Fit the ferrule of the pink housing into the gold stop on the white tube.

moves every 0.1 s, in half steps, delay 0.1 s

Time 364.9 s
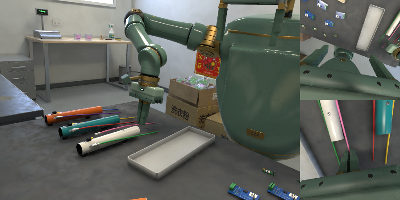C517 R494583441488599488428500569003e483499511 L553508396500600500422500562110e618467368

R500500500
hold
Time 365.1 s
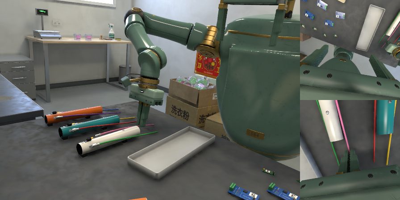C517 R494583441488599488428500569003e483499511 L553508396500600500422500562110e618467368

hold
hold
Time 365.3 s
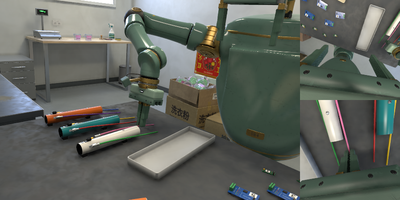C517 R494583441488599488428500569003e483499511 L553508396500600500422500562110e618467368

R502504499
R503506497498502501500
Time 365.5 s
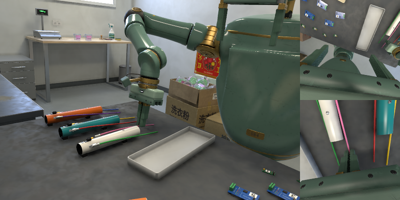C517 R494583441488599488428500569003e483499511 L553508396500600500422500562110e618467368

R503506497
R501504498499502502500
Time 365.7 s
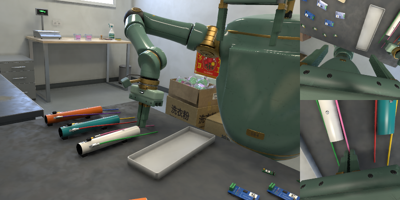C517 R495584441488598487428500570003e482499510 L553508396500600500422500562110e618467368

hold
hold
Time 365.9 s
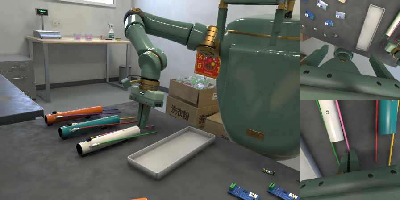C517 R495585441487598487429500570003e482499510 L553508396500600500422500562110e618467368

hold
hold
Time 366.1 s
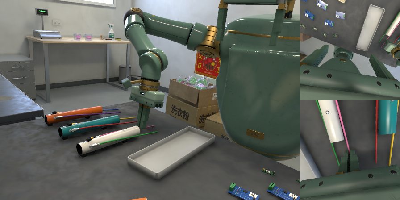C517 R495585441487598487429500570003e482499510 L553508396500600500422500562110e618467368

hold
R498500499
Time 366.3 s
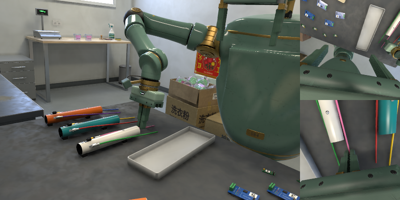C517 R495585441487598487429500570003e482499510 L553508396500600500422500562110e618467368

R497502497
R497500497
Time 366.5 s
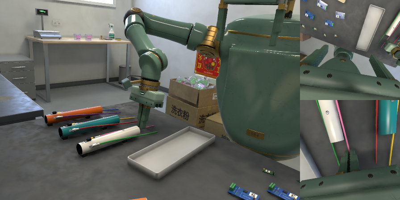C517 R494585440487598487429500570003e482499509 L553508396500600500422500562110e618467368

R497500497
R495498497
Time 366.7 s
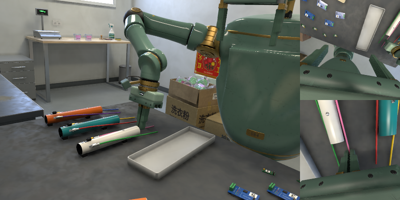C517 R494585440487598487429500570003e482499509 L553508396500600500422500562110e618467368

R497500497
Re500492494
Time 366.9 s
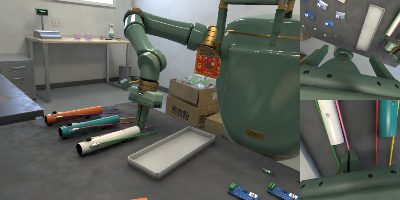C517 R493585440487598487429500570003e482499509 L553508396500600500422500562110e618467368

hold
R500498500
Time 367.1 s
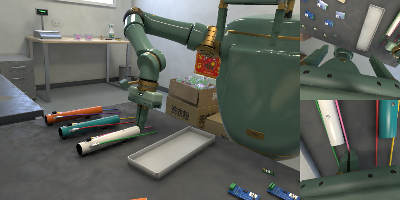C517 R493585439487598487429500570003e482498508 L553508396500600500422500562110e618467368

hold
hold
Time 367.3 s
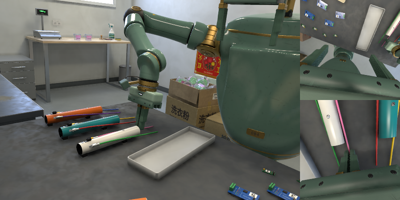C517 R493585439487598487429500570003e482498508 L553508396500600500422499562110e618467368

R498498499
R497498497
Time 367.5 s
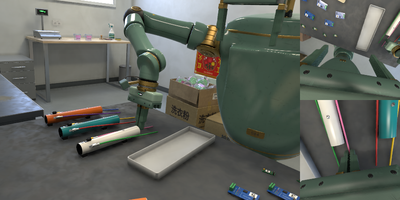C517 R493585439487598487429500570003e482498508 L553508396500600500422500562110e618467368

R496498495
R497500497
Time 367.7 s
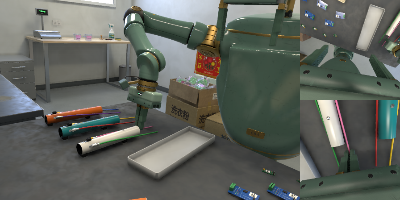C517 R493585439487598487429500570003e482498507 L553508396500600500422500562110e618467368

hold
hold
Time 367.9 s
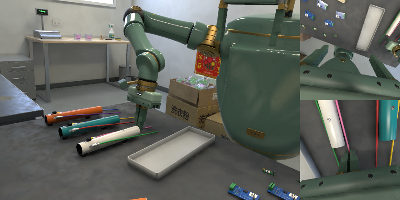C517 R492585438487598487429500570003e482498507 L553508396500600500422500562110e618467368

R500498500
hold
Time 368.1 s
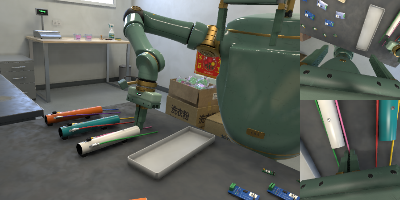C517 R492585439487598487429500570003e482498507 L553508396500600500422500562110e618467368

R500500500500500500511
hold
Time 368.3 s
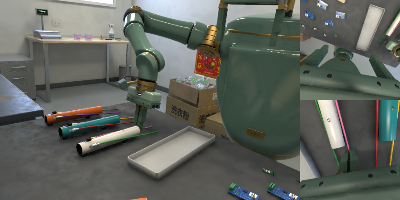C517 R492585438487598487429500570006e482498507 L553508396500600500422500562110e618467368

hold
R502498499
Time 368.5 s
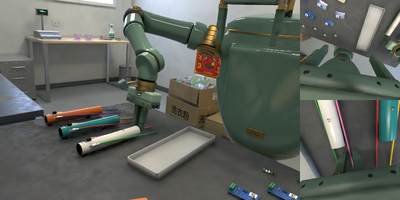C517 R492585438487598487429500570014e482498507 L553508396500600500422500562110e618467368

R502496499
R500486500
R501470502500500500519
